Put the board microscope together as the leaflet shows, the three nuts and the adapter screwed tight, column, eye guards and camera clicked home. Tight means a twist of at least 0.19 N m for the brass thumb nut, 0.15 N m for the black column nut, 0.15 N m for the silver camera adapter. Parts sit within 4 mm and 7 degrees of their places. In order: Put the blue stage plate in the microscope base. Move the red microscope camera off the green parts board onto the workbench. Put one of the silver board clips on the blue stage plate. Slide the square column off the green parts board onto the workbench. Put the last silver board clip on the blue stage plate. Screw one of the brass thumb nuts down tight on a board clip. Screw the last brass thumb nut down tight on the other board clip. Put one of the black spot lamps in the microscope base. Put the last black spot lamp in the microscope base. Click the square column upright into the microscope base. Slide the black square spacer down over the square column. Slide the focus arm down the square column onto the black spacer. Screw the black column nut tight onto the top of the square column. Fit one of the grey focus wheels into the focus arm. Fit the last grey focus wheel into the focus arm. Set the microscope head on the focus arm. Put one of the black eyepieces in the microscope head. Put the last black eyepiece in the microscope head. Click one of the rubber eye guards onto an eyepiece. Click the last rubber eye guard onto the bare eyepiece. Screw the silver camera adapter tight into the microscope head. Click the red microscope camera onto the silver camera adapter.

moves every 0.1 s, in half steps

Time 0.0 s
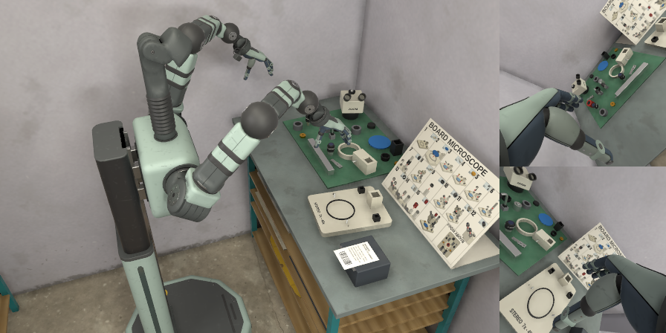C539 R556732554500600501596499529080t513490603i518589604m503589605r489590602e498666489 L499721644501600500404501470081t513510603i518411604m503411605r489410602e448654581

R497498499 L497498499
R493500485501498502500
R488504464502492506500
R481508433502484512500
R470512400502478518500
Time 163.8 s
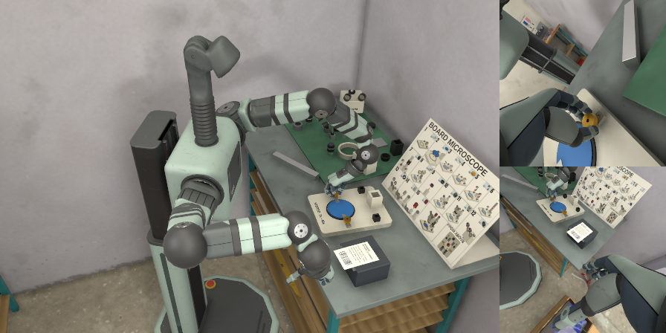C539 R524742430455588515583534544080t513490603i518589604m503590605r489590602e460683407 L565795561500600500600500500017t513477604i520447606m505447605r491464546e545700560

L499500503500592500500t502479493i498512496m500510496
L499500503500570500500t502477492i498513495m500511495
L499500503497540499500t502480493i498512496m500510496
Lt501484495i498510497m500508497
L499500503500502500500t501483494i498511496
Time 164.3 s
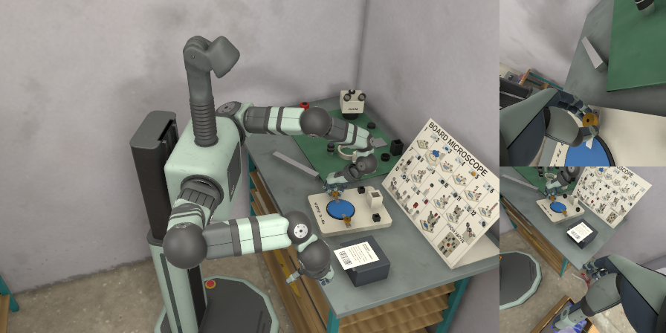C539 R524742430455588515583534544080t513490603i518589604m503590605r489590602e460683407 L565795561501600500590499457017t513477604i521447606m505447606r491464546e539704540

Lt501484495i498510497
hold
Lt501488497i498508498m500506498
L499500503500496500500t500496499i500503499m500502499
L499500503500490500500t500501500i501500500m500499500
L499500503499476498500i500499500
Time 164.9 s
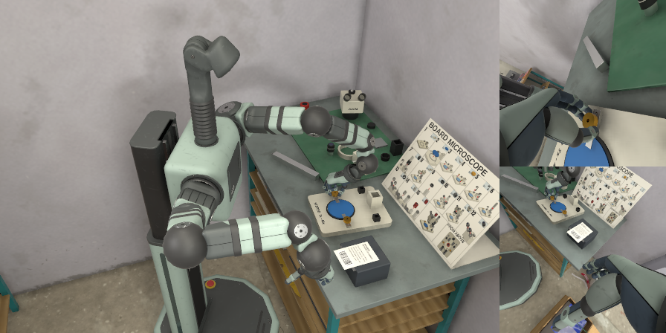C539 R524742430455588516583534544080t513490603i518589604m503590605r489590602e460683407 L565795561500600500591500459019t513478604i521446606m505447606r491464546e540703541

L499500503499456498500m500499500
L499500503500428500500t500501500i499499500
L499500503500402500500t500503500i500497500m500497500
L499498503499390498500t501506500i500493499m500492499r500501503
L496498501499386498500t500504500i499494499r500501504
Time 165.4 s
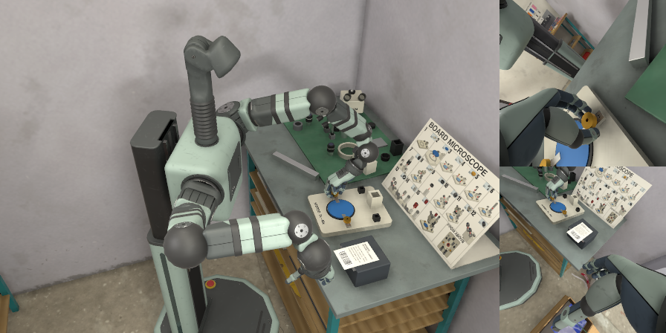C539 R525742430455588515583534544080t513490603i518589604m503590605r489590602e460683407 L566796562501600501595499531027t513481604i521442606m505442606r491464547e546698565

L496498499500386500500t500501500i499497499m500496499r500501504
L498498501500388500500m501500500r500501505
L498498501500388500500i500501500r500501504
L498498501500388500500r500501504
L498500501502388499500
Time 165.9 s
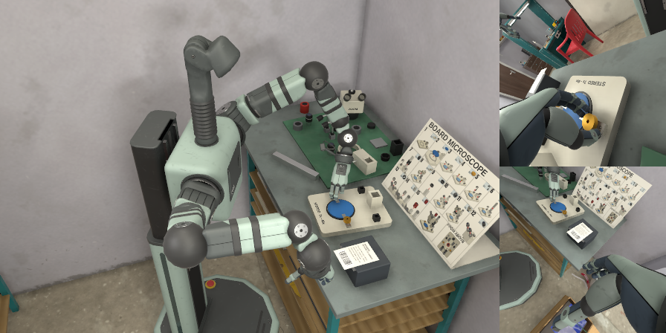C539 R524742430455588515583534544080t513490603i518589604m503590605r489590602e460683407 L565795561500600501518499598031t513482604i520439605m506439605r491466554e541689585

L499500503501388497500
L499498503501388497500
L498498501502390499500
L500500500502394499500
L500500500502400499500e496482461
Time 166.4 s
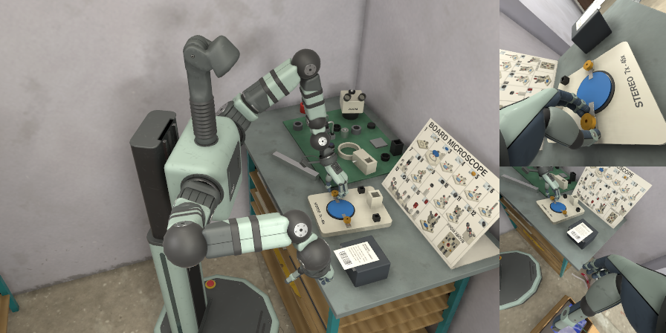C539 R524742430455588515583534544080t513490603i518589604m503590605r489590602e460683407 L565796562498600501424498565031t513482604i520439605m506439605r491467555e536681586

L500498500501412497500e497488472
L501496502501426497500e500492466
L501498504499432498500
L501500502500434500500
L500500500502434499500
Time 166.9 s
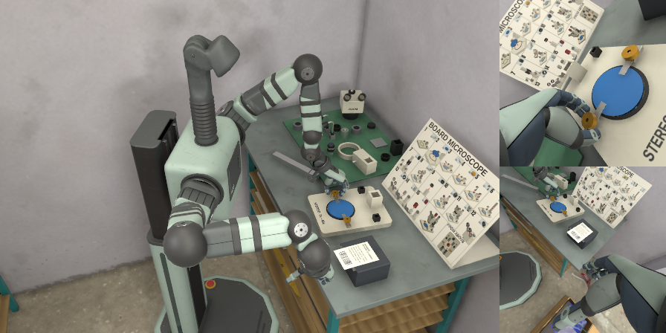C539 R524742430455588515583535544080t513490603i518589604m503590605r489590602e460683407 L565796562498600500400498499030t513482604i520439605m506439605r491467555e535678570

L500498500502432499500e493512399
L498500501502428499500e498518435
L499500504502412499500
L500500506502396499500
L501498502501388497500
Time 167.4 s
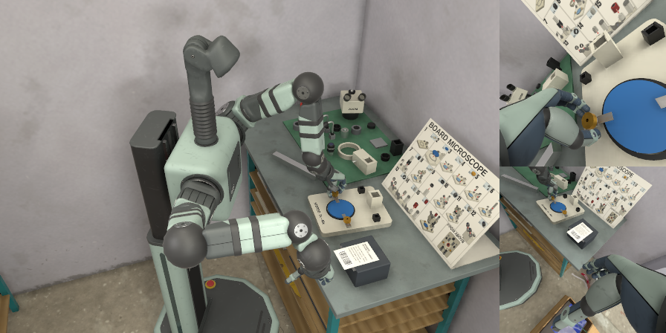C539 R524742430455588515583534544080t513490603i518589604m503590605r489590602e460683407 L565795562498600499429498430030t513482604i520439605m506439605r491467555e534682551

L500498500501386497500
L498500501500386500500
L497500503500388500500
L497500503500404500500
L496500501501424502500
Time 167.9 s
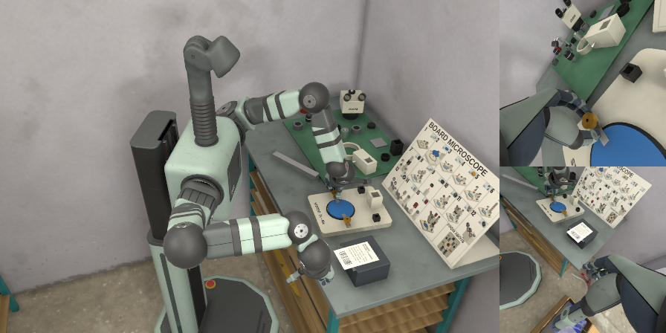C539 R524742430455588515583534544080t513490603i518589604m503590605r489590602e460683407 L565795561501600499523499403030t513482604i520439605m506439605r491467555e539690552

L496500501501456502500
hold
hold
hold
L499500504499502498500t500499500m500501500
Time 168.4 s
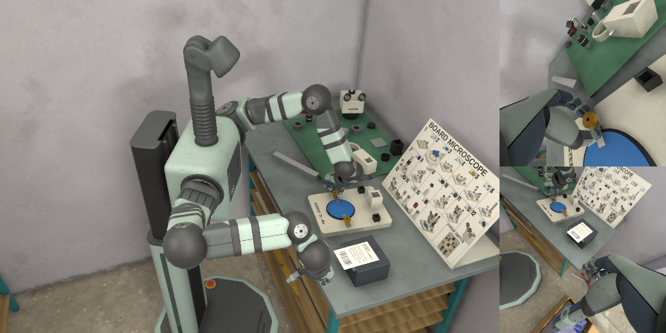C539 R524742430455588516583534544080t513490603i518589604m503590605r489590602e460683407 L565795561500600499541499409030t513482604i520439605m506439605r491467555e541693554

L501498504t500496500i500504500m500505500
L501498502499502498500
Lt500496500i500504500m500505500
L497500503500502500500t500496500i500504500m500505500
Li500504500m499500500
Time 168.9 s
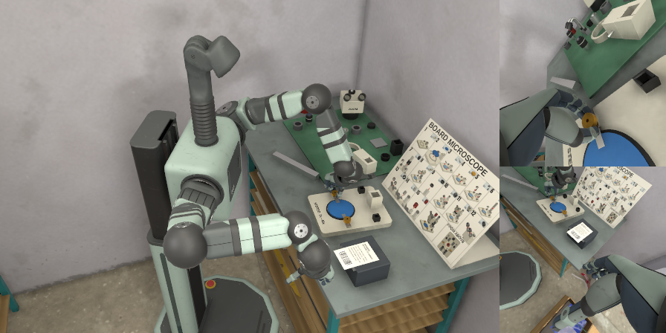C539 R524742430455588516583534544080t513490603i518589604m503590605r489590602e460683407 L565795562501600499540499408021t513478604i520444605m506444605r491467555e541692554

L499500503500504500500t500501500i500504500m500499500
L499500503500508500500t500492498i499503499m500505498
L499500503500524500500t501483495i499506498m500509497r500500498
L498500501498548501500t501486496i499505498m499507497
L499498503497578499500t501485495i499506498m499507497r500500497
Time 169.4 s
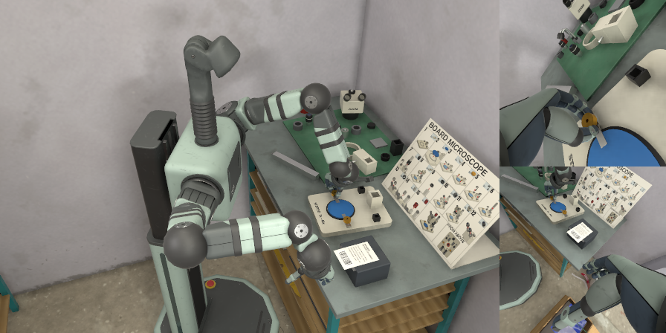C539 R524742430455588516583534544080t513490603i518589604m503590605r489590602e460683407 L565795561501600499521499402018t513476604i520445605m505446605r491466554e539690552

L499498503499600498500t501485495i499507498m500508497
L499498504500610500500r500500498
L501500504498612501500t500483495i499508498r500500498
L501500504498612501500t500481494m500509497r500500498e495478523
L501500502497610499500t500478492i498509497m499510496r500500498
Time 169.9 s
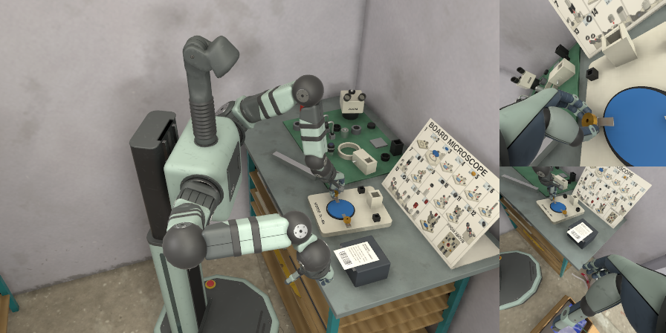C539 R524742430455588516583534544080t513490603i518589604m503590605r489590602e460683407 L565795562499600499428498430017t514476604i520446605m505446605r491466551e534682551

L501500502497596499500r500499498
L501500502497582499500i499510497r500499498e501484548
L499500503500576500500i499510497e496486533
L498500501500572500500e501492544
L500500500498568501500t499479492m501509496r500499499
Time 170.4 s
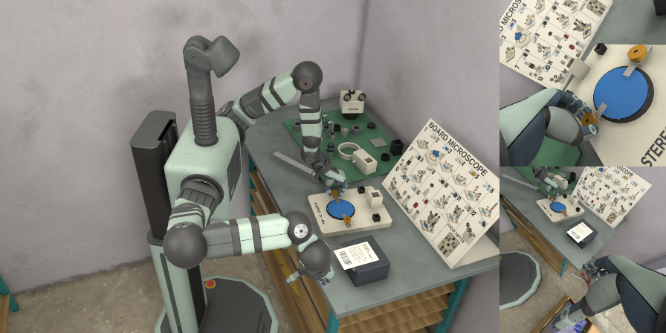C539 R524742430455588516583534544080t513490603i518589604m503590605r489590602e460683407 L565795562499600500400499502017t514475604i520446605m504446605r491466548e534678563

L501498502496566501500e510506604
L501500502498572501500
L500500500497584499500
L500500500497592499500
L500500500498602501500
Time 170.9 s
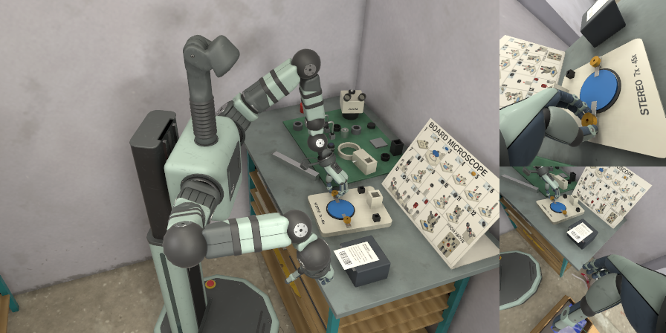C539 R524742430455588515583534544080t513490603i518589604m503590605r489590602e460683407 L565796562498600500426499568017t513476604i520446605m505446605r491465547e536681588

L500498500500610500500
L500498500500614500500
L500500500500614500500e530538463
L500500500500612500500
L500500500500612500500
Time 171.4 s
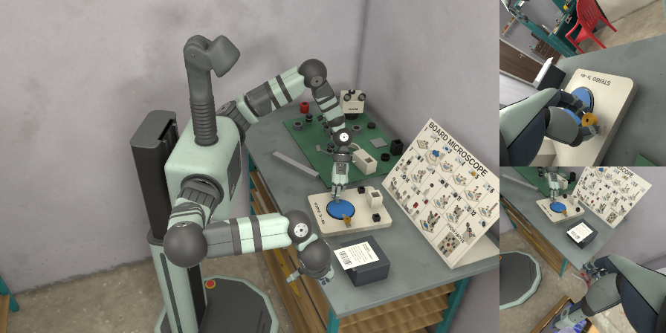C539 R524742430455588515583534544080t513490603i518589604m503590605r489590602e460683407 L565796562500600502521499598017t513476604i520446605m505446605r491465547e542689583

L500500500500614500500
L498500501500614500500
L498500501500612500500
L498500501500612500500
L498500501502612499500
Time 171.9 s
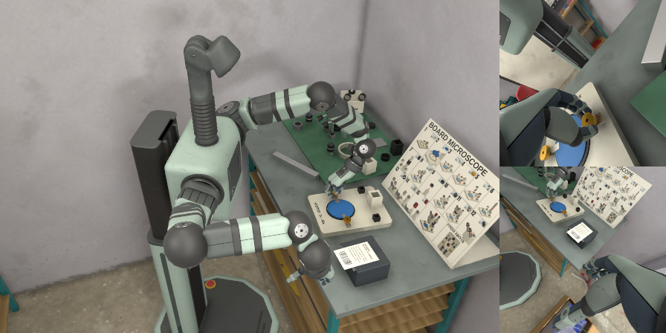C539 R524742430455588515583535544080t513490603i518589604m503590605r489590602e460683407 L565796562501600501592499539017t513475604i520446605m505446605r491465547e546699564

L498500501502608499500
L498500501500592500500
L498500501500568500500
L499500503500536500500
L499500503500512500500
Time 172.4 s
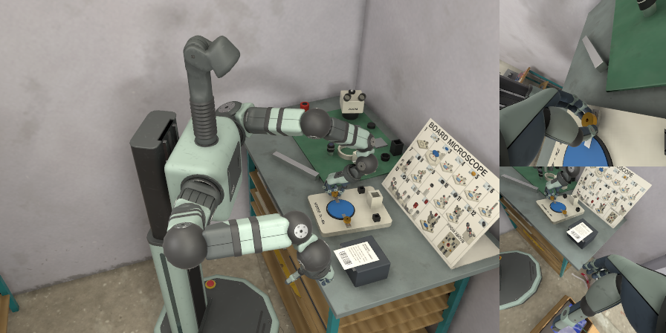C539 R524742430455588516583534544080t513490603i518589604m503590605r489590602e460683407 L566796561502600500590499457017t513475604i520446605m505445605r491465547e539705539

hold
hold
hold
Lt500481493r500499499
L499500503500496500500t500490497i499505498m500505498
L499500503500490500500t501500500i500499500m500500501r500501500
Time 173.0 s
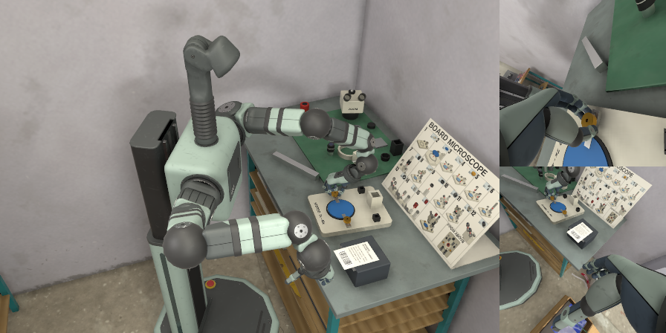C539 R524742430455588516583534544080t513490603i518589604m503590605r489590602e460683407 L566796561501600501591499459018t513476604i520446605m505445605r491464547e539705539

L499500503498476501500t500501500m500499500r500501501
L499500503499456498500
L499500503499428498500t500500499i500499500m500499499
L498500501500402500500t500501500i500499500m500499500
L499498503500390500500t500505500i500495500m500496500r500500501
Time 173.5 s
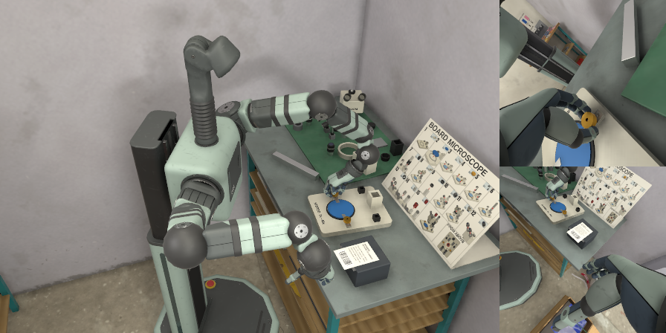C539 R524742430455588516583534544080t513490603i518589604m503590605r489590602e460683407 L566796561501600501599498511022t512478604i520443605m506443605r491465548e545701559

L497498503499386498500i499495500r500501504
L496498501499386498500r500501505
L497498499500388500500i500499500r500501505
L498498501500388500500r500501504
L498498501500388500500t500500501r500500503
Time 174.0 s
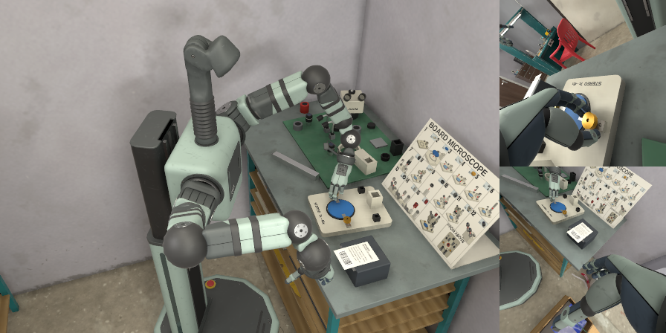C539 R524742430455588516583534544080t513490603i518589604m503590605r489590602e460683407 L566796562500600502528498596031t512482604i520439605m506439605r491466554e543691580

L498498501499388498500
L498500501501388497500
L499500503502388499500
L501498502502390499500
L500498500502392499500
